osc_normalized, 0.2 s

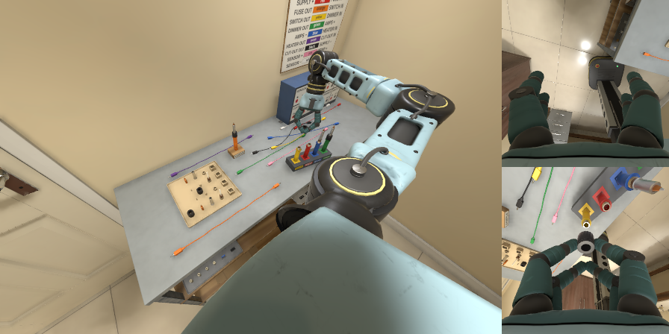R 270 -614 216, -8 24 -97, -95 -33 0, 17, tips 18 -16 130, 19 17 131, -19 6 127, -19 -5 127. L 391 268 328, 0 0 -100, 0 -100 0, 112, tips 19 66 131, 19 -66 131, -19 -66 131, -19 66 131. Base. Head -52 50. Camera 100 -62 619, 40 -51 -76, -78 -62 0

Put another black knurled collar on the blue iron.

[-0.139, -0.197, 0.028, -0.010, -0.004, 0.024, 0.96, 0.000, 0.000, 0.000, 0.000, 0.000, 0.000, 0.000, 0.000, 0.000, 0.000, 0.000, 0.000, 0.000, 0.000, 0.000, 0.000, 0.000, 0.000, -1.00, 0.000, 0.000, 0.000, 0.000, 0.000, 0.000, 0.000, 0.000, 0.000, 0.000, 0.000, 0.000, 0.000, 0.000, 0.000, 0.000, 0.000]
